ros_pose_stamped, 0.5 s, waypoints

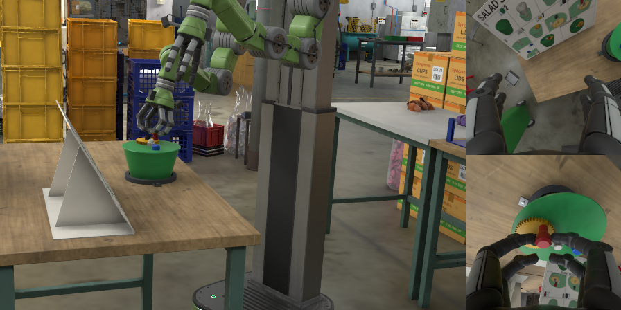R 490 -75 134, 34 3 -94, -9 100 0, 19, tips 18 -17 131, 18 18 131, -18 16 131, -18 -16 131. L 631 247 371, 34 3 -94, -72 -63 -28, 126, tips 18 74 147, 18 -74 147, -18 -74 147, -18 74 147. Base. Camera 1699 1610 572, -66 -71 -23, -74 67 5
right_pose: {position: {x: 0.4903, y: -0.0753, z: 0.1340}, orientation: {x: -0.045, y: 0.984, z: 0.009, w: 0.174}}
right_gripper: {position: 0.0194}
right_thumb: {thumb_x: 0.0183, thumb_y: -0.0174, thumb_z: 0.1311}
right_index: {index_x: 0.0184, index_y: 0.0180, index_z: 0.1313}
right_middle: {middle_x: -0.0184, middle_y: 0.0159, middle_z: 0.1307}
right_ring: {ring_x: -0.0184, ring_y: -0.0161, ring_z: 0.1308}
left_pose: {position: {x: 0.6306, y: 0.2470, z: 0.3706}, orientation: {x: -0.891, y: 0.419, z: -0.149, w: 0.086}}
left_gripper: {position: 0.1261}
left_thumb: {thumb_x: 0.0184, thumb_y: 0.0740, thumb_z: 0.1466}
left_index: {index_x: 0.0184, index_y: -0.0741, index_z: 0.1465}
left_middle: {middle_x: -0.0184, middle_y: -0.0741, middle_z: 0.1465}
left_ring: {ring_x: -0.0184, ring_y: 0.0741, ring_z: 0.1465}
base: {forward: 0.0000, left: 0.0000, turn_left: 0.000}

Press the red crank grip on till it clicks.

right_pose: {position: {x: 0.4903, y: -0.0754, z: 0.1338}, orientation: {x: -0.045, y: 0.984, z: 0.009, w: 0.173}}
right_gripper: {position: 0.0218}
right_thumb: {thumb_x: 0.0183, thumb_y: -0.0202, thumb_z: 0.1308}
right_index: {index_x: 0.0184, index_y: 0.0178, index_z: 0.1309}
right_middle: {middle_x: -0.0184, middle_y: 0.0068, middle_z: 0.1307}
right_ring: {ring_x: -0.0184, ring_y: -0.0069, ring_z: 0.1309}
left_pose: {position: {x: 0.6306, y: 0.2469, z: 0.3706}, orientation: {x: -0.891, y: 0.419, z: -0.150, w: 0.086}}
base: {forward: 0.0002, left: 0.0000, turn_left: 0.000}
